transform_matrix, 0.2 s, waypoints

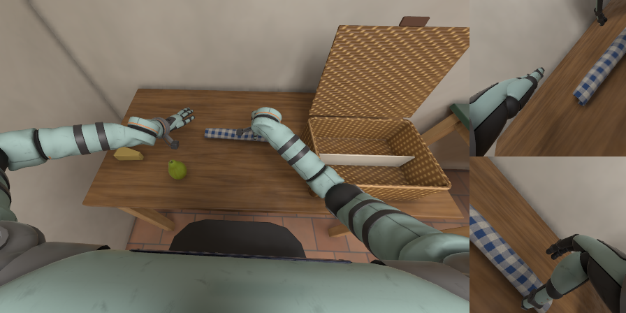R 538 -53 105, 13 0 -99, 99 4 13, 75, tips 12 -5 104, 18 83 105, 3 83 105. L 488 220 126, 21 -10 -97, -95 23 -23, 25, tips 47 -87 62, 23 -121 81, 3 -129 85. Base. Camera 70 6 651, 51 2 -86, 5 -100 0
right matrix: -0.041 0.990 0.133 0.538 0.999 0.041 0.003 -0.053 -0.003 0.133 -0.991 0.105; gripper: 0.075; thumb: 0.012 -0.005 0.104; index: 0.018 0.083 0.105; middle: 0.003 0.083 0.105
left matrix: -0.251 -0.945 0.208 0.488 -0.967 0.235 -0.099 0.220 0.045 -0.226 -0.973 0.126; gripper: 0.025; thumb: 0.047 -0.087 0.062; index: 0.023 -0.121 0.081; middle: 0.003 -0.129 0.085
base: 0.000 0.000 0.000

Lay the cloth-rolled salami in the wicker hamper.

right matrix: 0.024 0.992 0.123 0.555 1.000 -0.024 -0.003 -0.006 0.000 0.123 -0.992 0.097; thumb: 0.012 -0.005 0.105; index: 0.018 0.082 0.105
left matrix: -0.283 -0.944 0.171 0.477 -0.959 0.276 -0.062 0.249 0.011 -0.181 -0.983 0.138; thumb: 0.047 -0.088 0.062; index: 0.022 -0.121 0.082
